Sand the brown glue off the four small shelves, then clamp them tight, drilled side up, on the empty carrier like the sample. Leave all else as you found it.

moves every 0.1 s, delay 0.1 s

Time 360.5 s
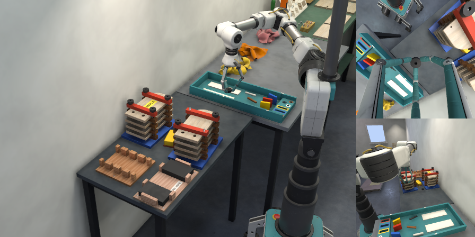C535 R563803748500600500400500510026t500481699i517510699m483510699e623731808

R468493436499482500500e440483469
R467492436499482500500
R468492436499482500500
R468492437500481501500
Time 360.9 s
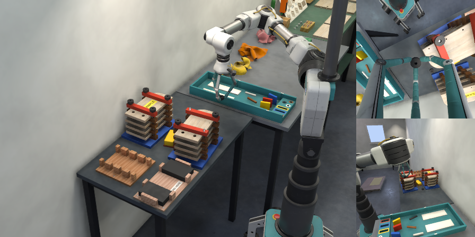C535 R552801726501600500401501488026t500481699i517510699m483510699e601726795

R468493437500481501500e450494456
R468492437500481501500e454492453
R469492438499482501500
R470493441499483501500i487494496m511492496
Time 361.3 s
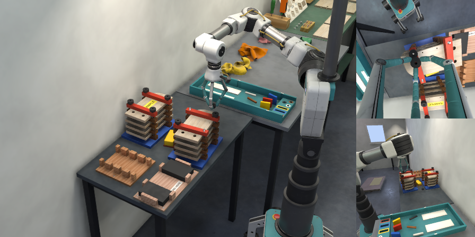C535 R540798704501600501406501465026t500481699i517510699m483510699e583723777

R473499445499483501500
R476505451500483500500
R482513463500485500500
R489518476500487501500
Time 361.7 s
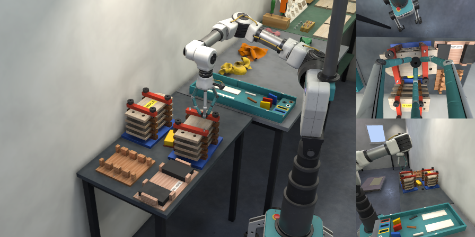C535 R531799686501600500415501447026t500481699i516510699m483510699e572724761

R495515488
hold
hold
hold
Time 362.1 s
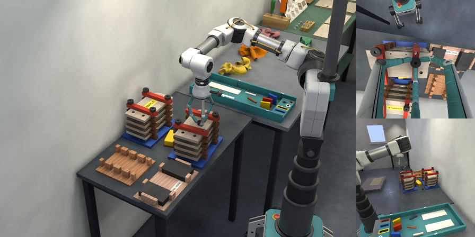C535 R529803681500600500420500440026t500481699i516510699m482510699e571727759

Rt500508498i489492496m513493496
hold
hold
hold
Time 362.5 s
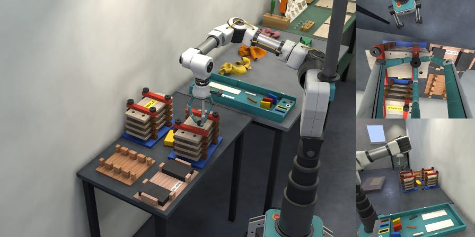C535 R529803681500600500420500440026t500481699i517509699m483510699e571727759

hold
R505501497500495500500i487494496m511493496e501498501
R510503495500491500500
R513505494500489500500
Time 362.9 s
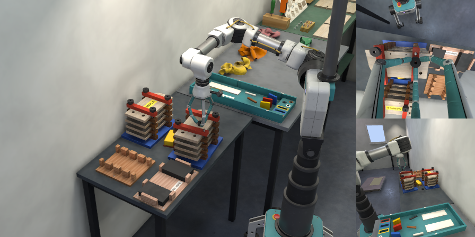C535 R530804681500600500423500436026t500481699i517510699m483510699e571726759

R512506494500491500500
R507506496500494500500
R504506497
R502507498
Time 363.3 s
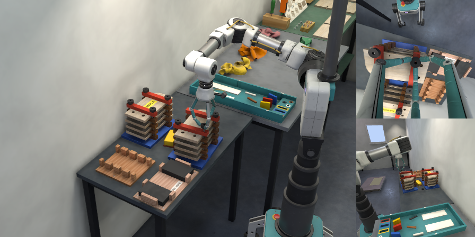C535 R533806680500600500429500430026t500481699i517510699m483510699e571727760

R501508498
R501508499
R501507499
R501504499
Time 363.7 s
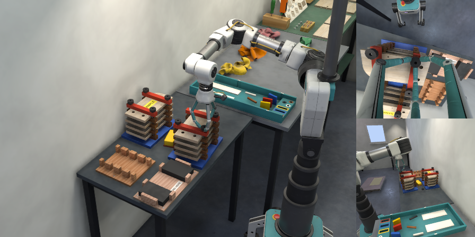C535 R533809680500600500429500430026t500481699i517510699m483509699e570729760

hold
hold
R500502499500515500500t500513496i484490494m518491494
R500502499500532500500t500514496i482489493m519490493
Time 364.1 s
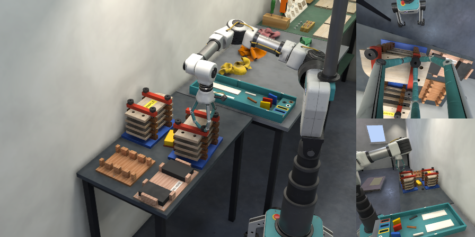C535 R533809680500600500426500432026t500481699i517509699m483510699e570729760

R501501499500550500500
R501501498500562500500m518489493e502492500
R501501498500568500500
R501501498500571500500
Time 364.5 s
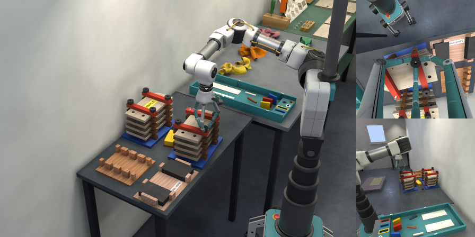C535 R533809680500600500400500492026t500481699i517509699m483510698e571726759

R501501499500572500500e502490498
R501501499500572500500
R501501499500572500500
R501501498500571500500i481491492e502489497
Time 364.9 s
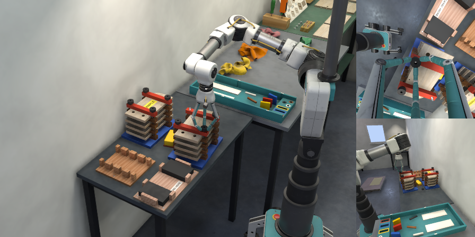C535 R533809680500600500429500570026t500481699i517509699m484510698e572723758

R501501498500572500500
R501501499500572500500
R501501499500572500500e503487496
R501501499500572500500
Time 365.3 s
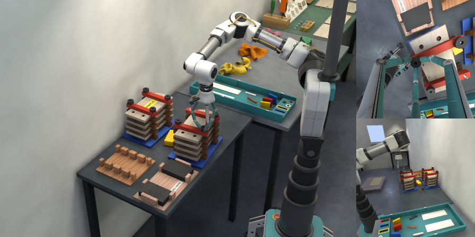C535 R533809680500600500506500600026t500481699i517510698m484510698e572718757

R501501499500572500500
R501501499500571500500i481490493m518488493e503486494
R501500499500571499500
R501501499500572499500e504483492
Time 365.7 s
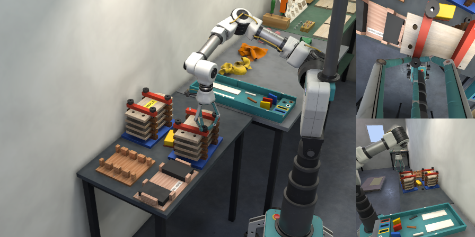C535 R533809680500600500579500562026t500481699i517509698m483510698e574713755

R501501498500572500500
R501500498501572500500
R501500498501572500500
R501500498500572500500e505481488
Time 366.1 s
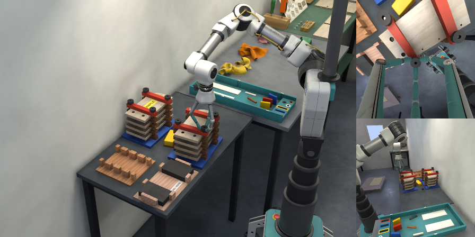C535 R533809680500600500598500481026t500481699i517509698m484510698e575706752

R501500499500572500500
R501500499500572500500
R501500498500571499500e503491493
R501500498500571500500e500501500
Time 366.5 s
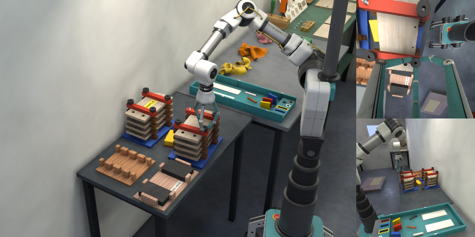C535 R533809680500600500549500413026t500481699i517509698m483510698e577700747

R501500499500571500500
R501500499500567500500
R501500498500547500500
R501500498500525500500
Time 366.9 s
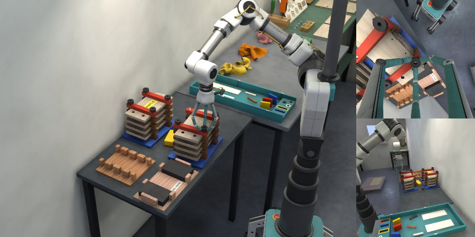C535 R533810680500600500475500403026t500481699i517509698m483509698e578698746

hold
hold
hold
R501500498500497500500t500511496i486493495m513491495
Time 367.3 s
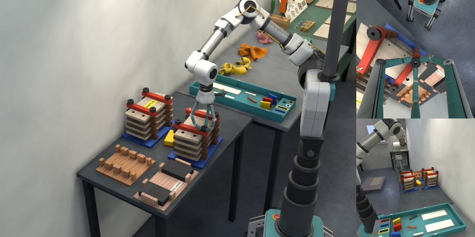C535 R533810680500600500467500406026t500481699i517509698m483509698e579697745

R500500498500491500500t500504499i495498499m505497499
R501500498500471500500t500499500i501500500m500501500
R501500499500449500500t500499500i501500500m499501500
R500500499500434500500t500499500i502501500m499502500
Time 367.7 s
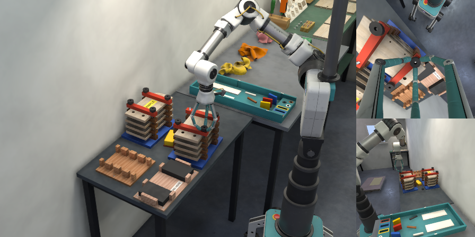C535 R533810680500600500495500400029t500479699i518510698m481510699e578700747

R500500499500428500500t500498500i502501500m499502500
R500499499500428500500t500497500i504502500m498502500
R501499499500428500500t500497500i502501500
R501499499500428500500t500497500i502501500m498501500e495519511
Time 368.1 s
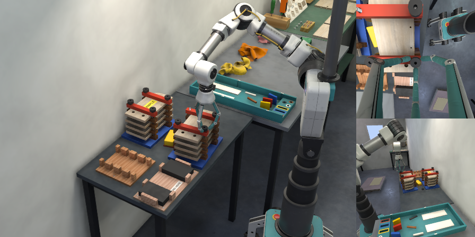C535 R533810680500600500572500431036t500476699i521512698m479512699e575708752

R501499499500428500500i501501501m498501501
R501499498500428500500i502501501
R501499498500427500500
R501499499500427500500t500499501
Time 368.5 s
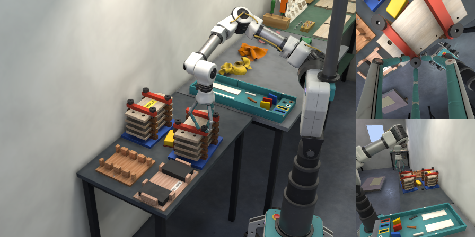C535 R533810680501600500599499511040t500474699i523513699m477513700e573714755

R501499499500427501500e497516507
R501499499500428501500
R501499499500428500500
R501499499500428500500e497514504
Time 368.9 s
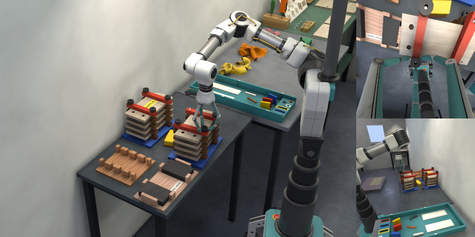C535 R533810680500600500556500583040t500473700i523513699m477513700e572719757

R500500499500428500500
R501500499500428500500
R501499498500427500500
R501499499500427500500e498512503
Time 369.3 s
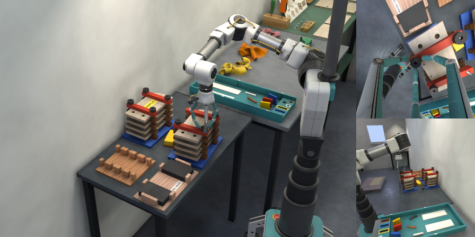C535 R533810680500600500472500596040t500473700i523513699m477513700e571724759

R501499499500427500500
R501499499500428500500
R501499498500428500500
R500499499500428500500e499510503
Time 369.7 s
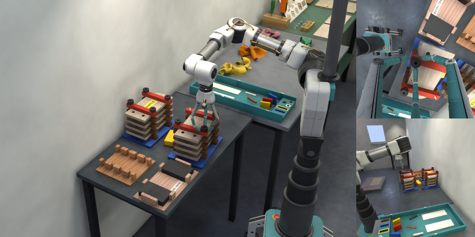C535 R533810680500600500409500541040t500473700i523513699m477513700e571728760

R501499499500428500500
R501499499500428500500
R501500499500431500500
R501500499500451500500
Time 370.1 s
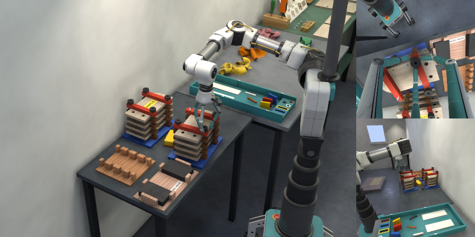C535 R533810680500600500409500458040t500473700i523513699m477513700e570731760

hold
R501499498
hold
hold
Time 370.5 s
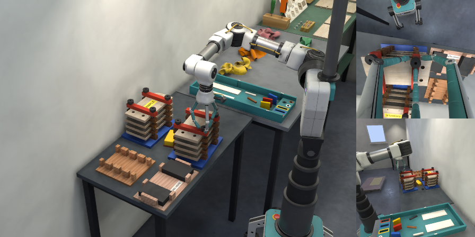C535 R533810680500600500421500439040t500473700i523513699m477513700e570732760

R501499499500502500500t500504500i498499500m503499500
R501499499500508500500t500509500i493496500m508496500e501496500
R501499499500528500500t500512500i490494500m510494500
R501499499501550500500t500504499i496498499m504497499
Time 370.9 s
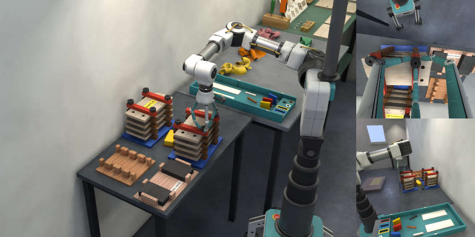C535 R533810680500600500414500448028t500480700i518510700m483511700e570731760

R501499498500565500500t500508496i490495496m510493495
R500499498500570500500t500514494i482490493m518488492e501492498
R501499499500572500500t500516494i480489492m520487491
R501498499500572500500i481490493
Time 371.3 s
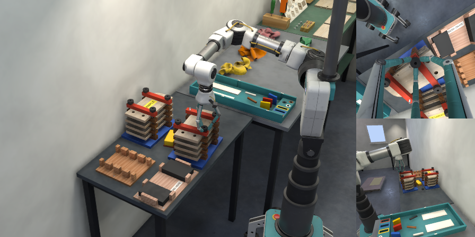C535 R533810680500600500403500525026t500481699i517509699m484510699e570728759

R501498499500572500500m519488492e502489498
R501498499500572500500
R501498498501573500500m519487493
R501498499500573500500
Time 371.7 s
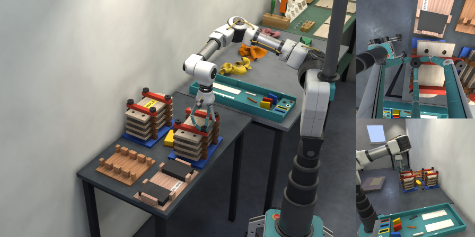C535 R533810680500600500457500590026t500481698i517510699m484510699e571725759

R501498499500573500500e503489499
R501498499500572500500
R501498499501572500500
R501498499501572500500e503486496
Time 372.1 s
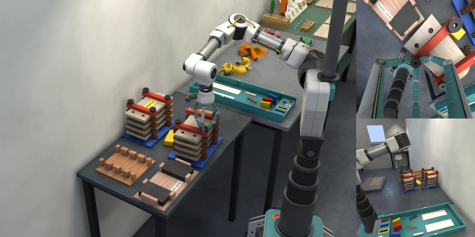C535 R533810680500600500541500591026t500481698i517510699m484510699e572721758

R501498499500573500500
R501498499500573500500
R501498499500573500500e504485496
R501498499500572500500
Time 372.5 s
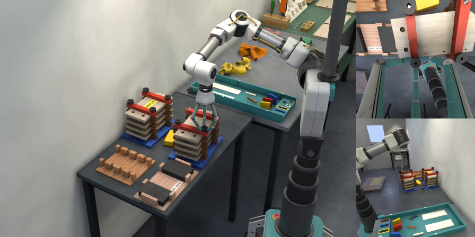C535 R533810680501600500596500527026t500481698i517510699m484510699e573716756

R501498498501572500500
R501498498501572500500
R501498498501573500500e505481491
R501498499500573500500t500514496m519486492
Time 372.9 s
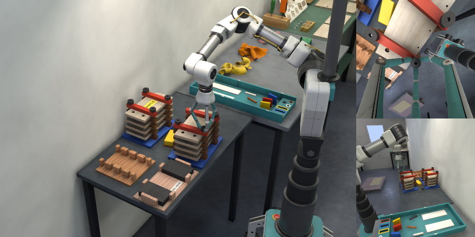C535 R533810680501600500583500444026t500481698i517510699m484510699e574710753

R501498499500572501500
R501498499500572500500
R501498498500572500500e506480487
R501498498500569500500
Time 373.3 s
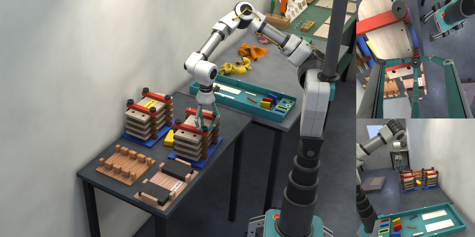C535 R533810680500600500511500401026t500481699i517509699m484510699e576703749

R501498499501548500500
R501498499500525500500
hold
R501498499500502500500
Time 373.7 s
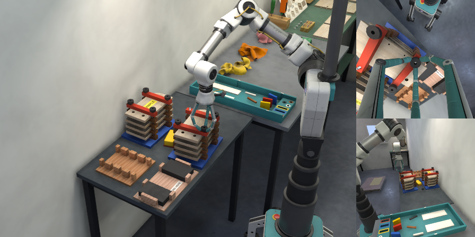C535 R533810680500600500469500405026t500481699i516509699m483509699e578699747

hold
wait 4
R501497499
hold
hold
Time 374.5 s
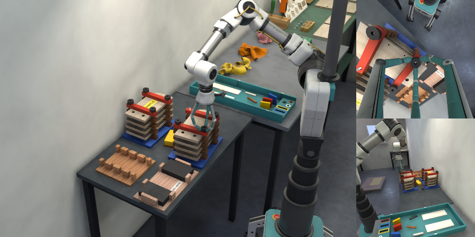C535 R533810680500600500468500405026t500481699i516509699m483509699e578699746

R501497499500498500500t500507498i490495497m510493496
R501498499500492500500t500499500i499500500m500500501
R501498499500472500500i501500500m499500500
R501498499500450500500t500499500i502500500m499501500
R501499499500435500500t500498500i502500499m499501499
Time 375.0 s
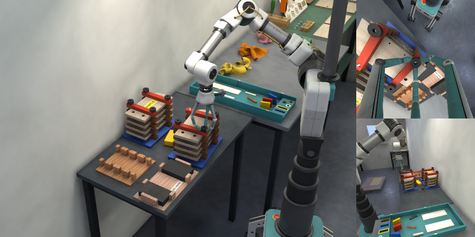C535 R533810680500600500487500401029t500479699i518511699m481510700e577701748

R500499499500430500500t500498500i502501500m499502500
R500499499500428500500t500495500i504502500m496504500e494520511
R501499499500428500500t500496500m496503500
R501499499500428501500
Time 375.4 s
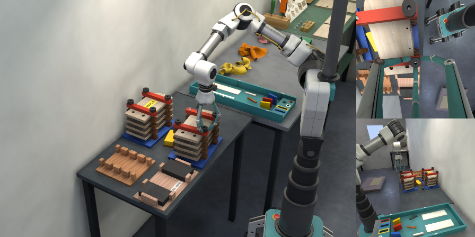C535 R533810680501600500565500424037t500475699i521512699m478513700e575708753

R501499499500428501500
R501499499500427500500
R501499499500427500500e496517507
R501500498500428500500i501500500
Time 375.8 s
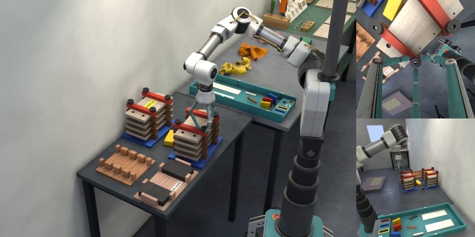C535 R533810680500600500600500501041t500473699i522513699m476514700e573715756

R501499498500428500500
R501499498500428500500
R501499499500427500500e498513506
R501499499500427501500
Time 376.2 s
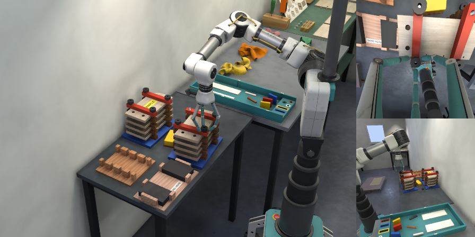C535 R533810680501600500564500577041t500473699i523513699m476514700e572720757

R501499499500427501500
R501499499500428500500
R500499499500428500500
R501499499500428500500e498511502
